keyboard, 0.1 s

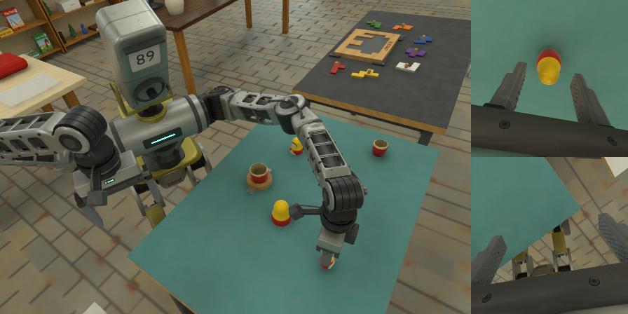R -274 474 368, 0 100 0, -88 0 -47, 110. L 155 654 346, 0 100 0, 45 0 89, 53. Base. Camera 730, -7 69 72, 99 10 0

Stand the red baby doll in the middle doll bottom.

L> f4 x40
